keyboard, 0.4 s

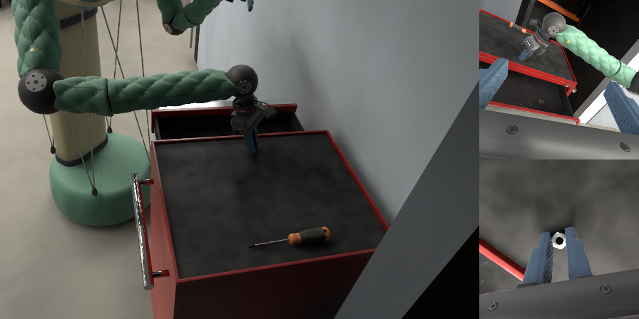R 152 793 933, 30 94 -15, -45 0 -89, 16. L 59 554 1383, 4 7 -100, -96 -26 -6, 110. Camera 1768, 10 67 74, 99 -14 0

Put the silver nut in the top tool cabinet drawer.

R> a1 r10 w3 x16
